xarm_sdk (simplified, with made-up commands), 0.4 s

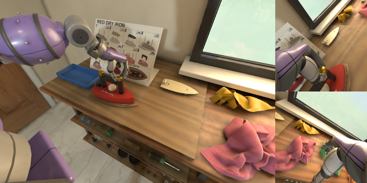R 462 -202 218, 0 0 -100, 100 0 0, 96, tips 15 -12 123, 21 106 124, 4 106 125, -13 107 122. L 443 388 149, -1 0 -100, -98 21 1, 17, tips 15 -30 124, 23 -62 125, 6 -62 125, -10 -42 57. Base. Head 41 43. Camera 175 54 458, 55 48 -68, 65 -76 0
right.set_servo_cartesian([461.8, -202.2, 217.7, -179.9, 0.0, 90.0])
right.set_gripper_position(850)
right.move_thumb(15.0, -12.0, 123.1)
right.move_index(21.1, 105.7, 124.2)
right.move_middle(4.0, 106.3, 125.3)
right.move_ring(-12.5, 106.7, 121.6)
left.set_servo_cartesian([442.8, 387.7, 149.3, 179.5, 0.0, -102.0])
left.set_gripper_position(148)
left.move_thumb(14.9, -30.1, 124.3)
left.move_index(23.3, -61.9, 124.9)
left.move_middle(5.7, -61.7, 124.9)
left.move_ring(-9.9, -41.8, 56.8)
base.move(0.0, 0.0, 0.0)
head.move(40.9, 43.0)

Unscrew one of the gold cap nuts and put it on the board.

right.set_servo_cartesian([462.1, -202.3, 217.8, -179.9, 0.0, 90.0])
left.set_servo_cartesian([443.6, 388.4, 149.4, 179.5, 0.0, -53.1])
left.set_gripper_position(19)
left.move_thumb(17.0, -46.6, 119.4)
left.move_index(22.0, -53.7, 122.1)
left.move_middle(5.5, -53.3, 121.4)
left.move_ring(-9.9, -42.8, 55.8)
base.move(0.0, 0.2, 0.0)
head.move(40.8, 43.0)
